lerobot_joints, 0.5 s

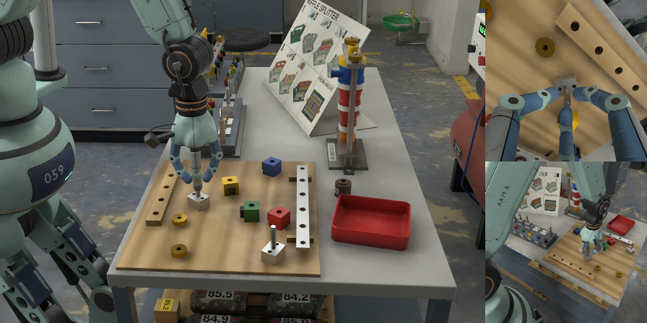R joints -1 28 118 0 27 -116, 409 9 73, -1 0 -100, -45 89 1, 24, tips 0 -20 146, 17 9 146, -17 10 146. Torso joints 270. Base. Camera 861 -841 634, -34 81 -48, 93 37 -3
{"j1.pos": -1.0, "j2.pos": 27.6, "j3.pos": 117.6, "j4.pos": 0.0, "j5.pos": 27.0, "j6.pos": -116.0, "grip.pos": 17, "thumb_x.pos": 0.0, "thumb_y.pos": -20.4, "thumb_z.pos": 146.1, "index_x.pos": 17.3, "index_y.pos": 9.5, "index_z.pos": 146.1, "middle_x.pos": -17.1, "middle_y.pos": 10.3, "middle_z.pos": 146.3, "t1.pos": 270.1, "forward.pos": 0.0, "left.pos": 0.0, "turn_left.pos": 0.0}

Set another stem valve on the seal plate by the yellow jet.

{"j1.pos": -1.0, "j2.pos": 27.7, "j3.pos": 117.7, "j4.pos": 0.0, "j5.pos": 26.7, "j6.pos": -116.0, "grip.pos": 13, "thumb_x.pos": 0.0, "thumb_y.pos": -16.3, "thumb_z.pos": 146.1, "index_x.pos": 13.6, "index_y.pos": 7.8, "index_z.pos": 145.2, "middle_x.pos": -13.3, "middle_y.pos": 7.6, "middle_z.pos": 145.3, "t1.pos": 270.1, "forward.pos": -0.1, "left.pos": -0.1, "turn_left.pos": 0.0}
